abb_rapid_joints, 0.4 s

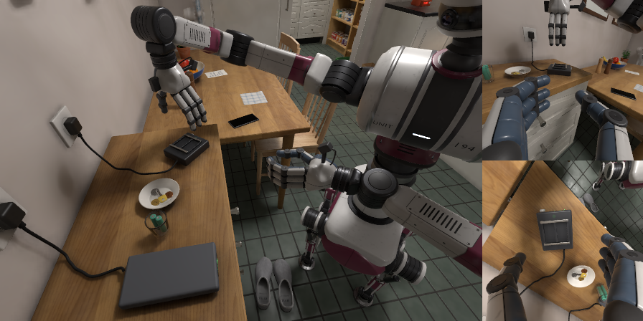R joints 161 78 59 85 -82 -115 -86, 478 -574 159, -5 -1 -100, -3 100 -1, 120, tips 0 -70 145, 23 68 147, 0 68 147, -23 68 147. L joints 92 10 88 114 1 20 -17, 429 -276 90, 9 -99 -7, -100 -9 0, 40, tips 0 30 145, 23 -28 146, 0 -28 146, -23 -28 147. Torso joints 121. Camera 840 -78 502, -58 -46 -67, -58 81 -4
T_ROB_R: MoveAbsJ [161.2,78.1,58.7,85.1,-81.8,-115.2,-86.3], vmax, fine, tool0;
T_ROB_R: g_MoveTo 120.2;
T_ROB_R: Set_thumb [0.0,-70.0,144.8];
T_ROB_R: Set_index [23.0,67.7,146.7];
T_ROB_R: Set_middle [0.0,67.9,146.7];
T_ROB_R: Set_ring [-23.0,67.7,146.7];
T_ROB_L: MoveAbsJ [91.5,9.8,87.8,113.9,0.9,20.2,-17.0], vmax, fine, tool0;
T_ROB_L: g_MoveTo 40.1;
T_ROB_L: Set_thumb [0.0,29.5,144.9];
T_ROB_L: Set_index [23.0,-28.2,146.5];
T_ROB_L: Set_middle [0.0,-28.2,146.5];
T_ROB_L: Set_ring [-23.0,-28.0,146.7];
Set_torso [121.1];

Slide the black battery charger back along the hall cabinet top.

Stop;
